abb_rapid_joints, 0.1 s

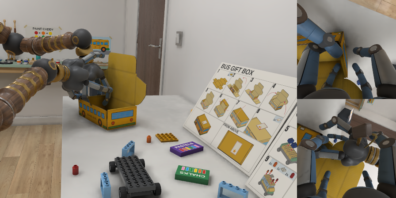R joints 83 36 -123 127 -4 -30 57, 629 0 166, 79 58 -20, 38 -20 90, 169, tips 0 -86 182, 103 0 179, 0 102 179, -103 0 179. L joints 34 53 -86 103 44 -93 18, 668 39 46, 21 -4 -98, -69 70 -17, 65, tips 0 42 179, 59 0 180, 0 -43 179, -42 0 179. Torso joints 322. Base. Camera 190 -1131 371, 53 82 -23, 84 -53 6
T_ROB_R: MoveAbsJ [83.0,36.1,-122.9,126.8,-4.2,-30.1,57.0], vmax, fine, tool0;
T_ROB_R: g_MoveTo 169.0;
T_ROB_R: Set_thumb [0.0,-86.1,181.7];
T_ROB_R: Set_index [102.5,0.0,179.0];
T_ROB_R: Set_middle [0.4,102.5,179.0];
T_ROB_R: Set_ring [-102.8,-0.2,178.7];
T_ROB_L: MoveAbsJ [33.7,52.8,-86.3,102.7,44.2,-93.3,18.5], vmax, fine, tool0;
T_ROB_L: g_MoveTo 64.8;
T_ROB_L: Set_thumb [0.0,41.9,178.6];
T_ROB_L: Set_index [58.5,-0.5,179.7];
T_ROB_L: Set_middle [-0.1,-42.5,178.9];
T_ROB_L: Set_ring [-42.3,0.0,178.9];
Set_torso [322.3];
Set_base [0.0,0.0,0.0];

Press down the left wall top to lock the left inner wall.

T_ROB_R: MoveAbsJ [83.9,34.9,-124.4,124.9,-7.0,-29.1,56.0], vmax, fine, tool0;
T_ROB_R: g_MoveTo 195.4;
T_ROB_R: Set_thumb [0.0,-141.1,160.5];
T_ROB_R: Set_index [102.8,0.0,179.0];
T_ROB_R: Set_middle [0.4,102.6,178.9];
T_ROB_R: Set_ring [-103.2,-0.2,179.1];
T_ROB_L: MoveAbsJ [33.6,52.9,-86.4,102.9,44.1,-93.4,18.5], vmax, fine, tool0;
T_ROB_L: g_MoveTo 65.1;
T_ROB_L: Set_thumb [0.0,41.4,178.1];
T_ROB_L: Set_index [59.5,1.8,178.8];
T_ROB_L: Set_middle [-0.1,-41.9,179.4];
T_ROB_L: Set_ring [-42.7,0.1,178.6];
Set_torso [320.7];
Set_base [-0.1,0.0,0.0];
